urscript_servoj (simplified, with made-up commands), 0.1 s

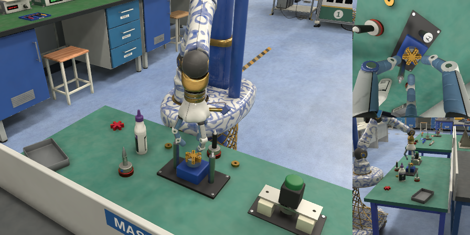R joints -50 24 -23 99 10 60 25, 446 244 134, 0 0 -100, 100 -1 0, 48, tips 0 -32 146, 27 16 147, -27 16 147. Torso joints 371. Base. Camera 1182 668 715, -72 -48 -50, -55 84 -1
servoj([-0.8796, 0.4122, -0.4023, 1.7195, 0.1778, 1.0488, 0.4279])
rq_move(170)
set_thumb([0.000, -0.032, 0.146])
set_index([0.027, 0.016, 0.147])
set_middle([-0.027, 0.016, 0.147])
set_torso([0.371])
set_base([0.000, 0.000, 0.0000])

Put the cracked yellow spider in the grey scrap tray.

servoj([-0.8762, 0.4309, -0.3970, 1.7369, 0.1835, 1.0161, 0.4288])
rq_move(169)
set_thumb([0.000, -0.031, 0.146])
set_index([0.028, 0.016, 0.147])
set_middle([-0.028, 0.016, 0.147])
set_base([0.000, 0.000, 0.0003])
